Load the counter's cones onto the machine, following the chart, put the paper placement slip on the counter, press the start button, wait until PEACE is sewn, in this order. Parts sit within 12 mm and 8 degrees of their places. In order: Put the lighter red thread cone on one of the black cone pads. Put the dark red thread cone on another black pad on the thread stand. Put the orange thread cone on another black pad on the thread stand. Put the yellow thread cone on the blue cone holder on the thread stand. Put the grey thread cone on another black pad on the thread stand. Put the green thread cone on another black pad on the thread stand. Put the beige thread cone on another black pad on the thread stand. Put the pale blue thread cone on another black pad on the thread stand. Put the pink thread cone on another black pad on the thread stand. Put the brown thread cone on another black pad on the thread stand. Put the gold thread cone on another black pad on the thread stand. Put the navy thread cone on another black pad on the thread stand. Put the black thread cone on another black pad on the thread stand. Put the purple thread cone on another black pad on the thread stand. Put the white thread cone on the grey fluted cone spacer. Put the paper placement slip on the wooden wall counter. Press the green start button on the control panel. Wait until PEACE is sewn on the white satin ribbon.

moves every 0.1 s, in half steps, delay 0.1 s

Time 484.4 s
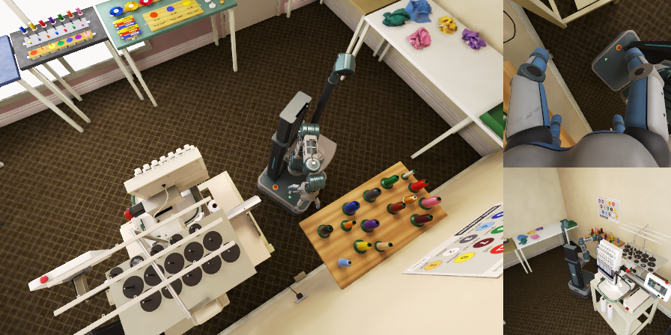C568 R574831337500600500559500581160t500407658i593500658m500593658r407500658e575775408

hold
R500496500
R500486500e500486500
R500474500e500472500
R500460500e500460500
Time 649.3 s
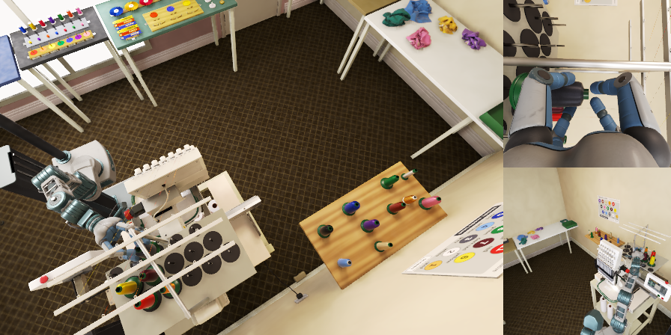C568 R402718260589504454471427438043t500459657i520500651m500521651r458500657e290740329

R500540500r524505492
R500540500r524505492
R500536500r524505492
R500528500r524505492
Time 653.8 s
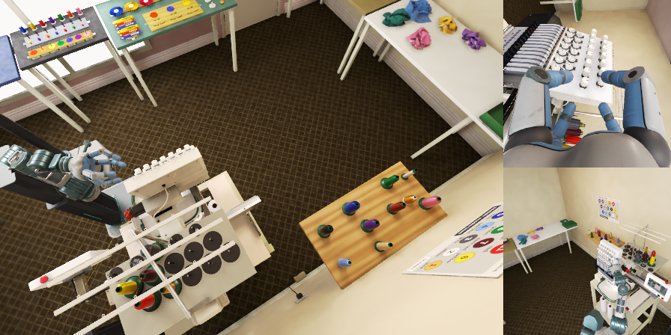C568 R369719335599516498510429430072t500454658i545500657m500545657r455500657e245743354

R549516615500470504500e533494478
R556518615502470503500
R561520612501472502500
R561520612501474502500
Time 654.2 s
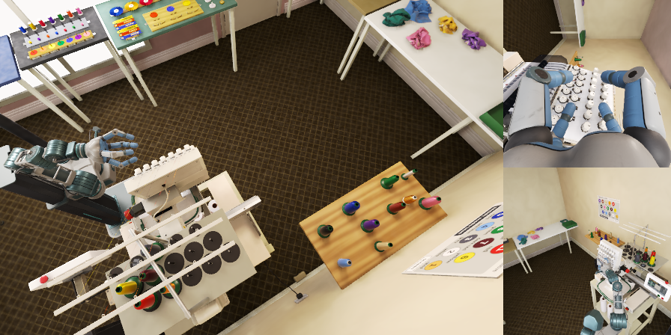C568 R378723360597519518526430433072t500454658i545500657m500545657r455500657e252743351

R562522614499476503500
R559522612500478500500
R556522611500480500500
R548520597500484500500
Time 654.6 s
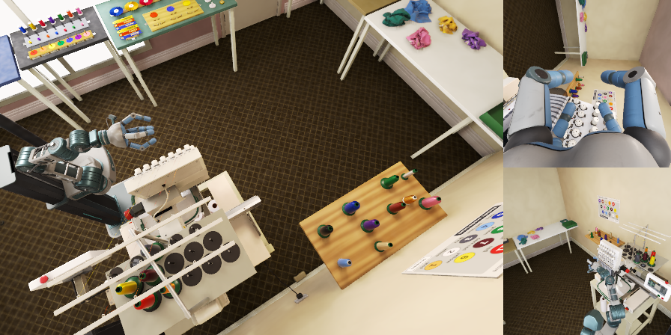C568 R391727384592520535538431439072t500454658i545500657m500545657r455500657e265740351

R539518582500486500500
R528514560500490500500
R519508540500494500500
R509504520
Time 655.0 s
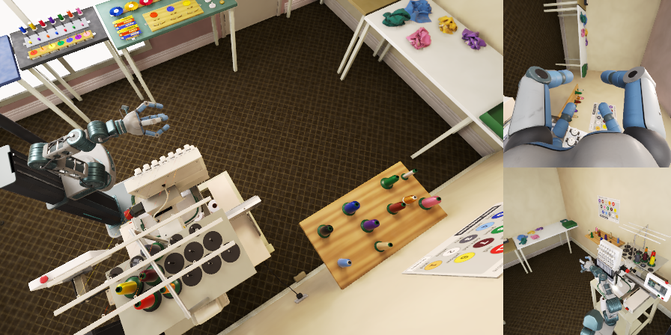C568 R400731402588521544545431443072t500454658i545500657m500545657r455500657e277738355

hold
hold
hold
hold
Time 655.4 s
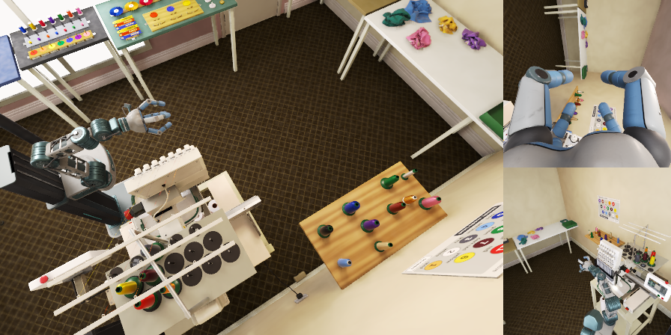C568 R401732405587521544545431444072t500454658i545500657m500545657r455500657e278738355

B501500500
B505500500
B511500500
B517500500
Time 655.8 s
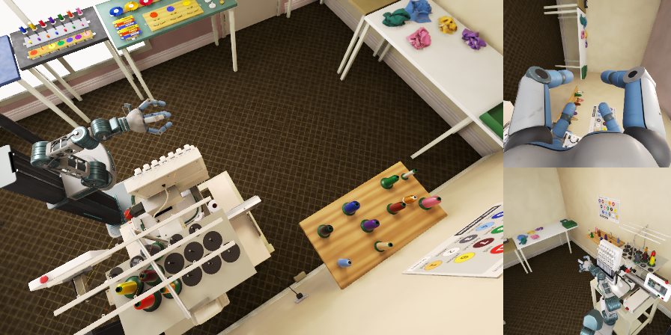C568 R402731405587521544545431444072t500454658i545500657m500545657r455500657e279738356

B523500499
B528500499
B533500499
B538500499
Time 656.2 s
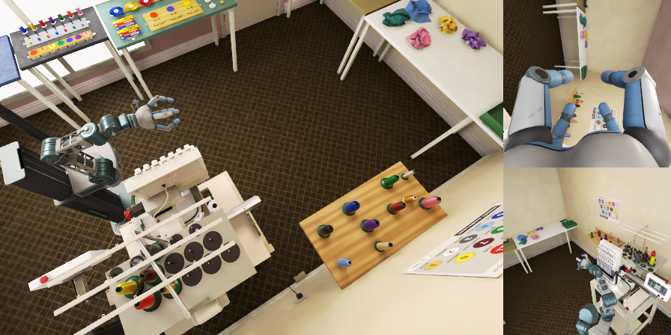C568 R410732410587521544545431444072t500454658i545500657m500545657r455500657e287738360

R501500502 B544500499
B548500499
B552500500
B556500500
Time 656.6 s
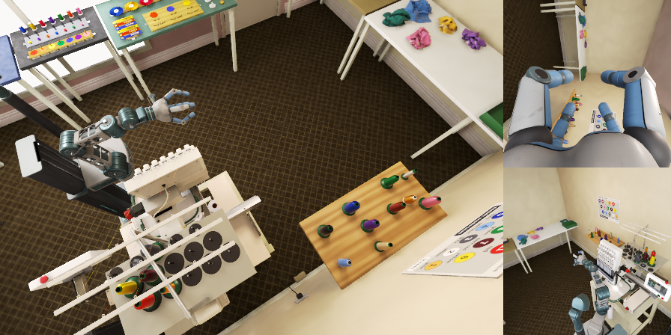C568 R429732420587521544545431444072t500454658i545500657m500545657r455500657e304738370

B560500499
B563500499
B565500499
B568500499
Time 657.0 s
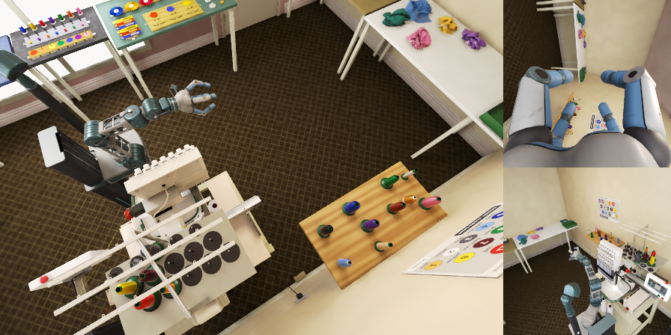C568 R452732433587521544545431444072t500454658i545500657m500545657r455500657e326738382

B570500499
B571500499
B572500499
B573500499
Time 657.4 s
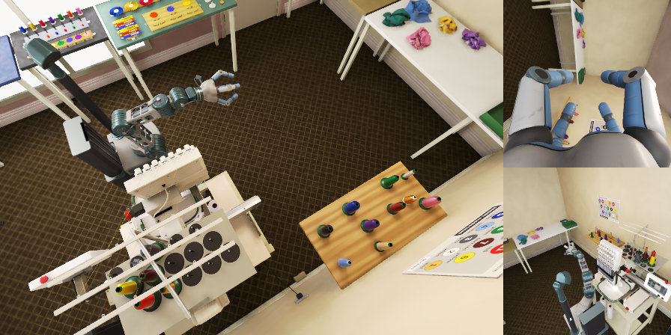C568 R480732447587521544545431443072t500454658i545500657m500545657r455500657e353738397

B573500499
B572500499
B571500499
B570500499
